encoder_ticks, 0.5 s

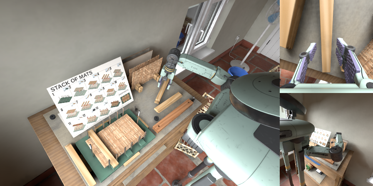R joints 87 102 -78 113 -74 96 -87, 612 -210 76, 0 0 -100, 90 43 0, 50. Torso joints 619. Base. Camera 189 498 891, 44 -49 -76, -66 -75 11
3035,3211,1166,3328,1207,3143,1056,50,619,0,0,2048

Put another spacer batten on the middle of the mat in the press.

3036,3191,1137,3343,1178,3122,1060,10,619,0,0,2048
